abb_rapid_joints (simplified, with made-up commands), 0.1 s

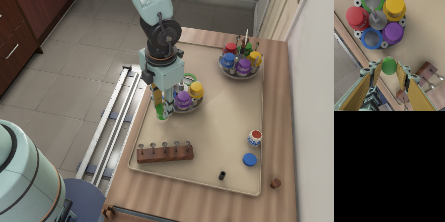R joints 53 33 132 0 15 -14, 360 -445 927, 0 0 -100, -64 -77 0, 44. Torso joints 156. Camera -180 -590 1684, 57 13 -81, 23 -97 0
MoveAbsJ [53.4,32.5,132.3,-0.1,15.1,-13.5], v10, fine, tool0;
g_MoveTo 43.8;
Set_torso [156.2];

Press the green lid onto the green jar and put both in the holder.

MoveAbsJ [50.3,29.8,131.9,0.0,18.2,-16.2], v300, fine, tool0;
g_MoveTo 35.2;
